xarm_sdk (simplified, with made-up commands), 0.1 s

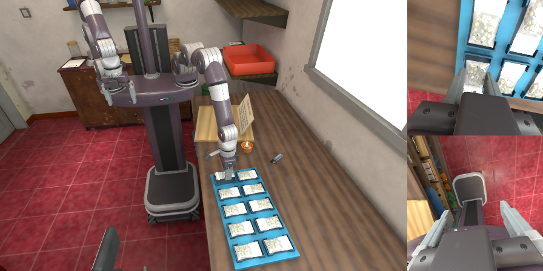R 263 -99 323, 0 0 -100, 0 -100 0, 94. L 502 326 55, 0 0 -100, 100 7 0, 38. Base. Camera 1160 189 785, -79 5 -61, 10 99 -4
right.set_servo_cartesian([262.5, -98.6, 323.2, 179.9, 0.1, 0.0])
right.set_gripper_position(850)
left.set_servo_cartesian([501.7, 325.7, 54.6, -180.0, -0.2, 94.2])
left.set_gripper_position(343)
base.move(0.0, 0.0, 0.0)

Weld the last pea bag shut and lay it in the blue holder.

right.set_servo_cartesian([262.5, -98.6, 323.2, 179.9, 0.0, 0.0])
left.set_servo_cartesian([502.6, 325.4, 53.6, -180.2, -0.2, 94.3])
left.set_gripper_position(294)
base.move(-0.1, 0.1, 0.0)
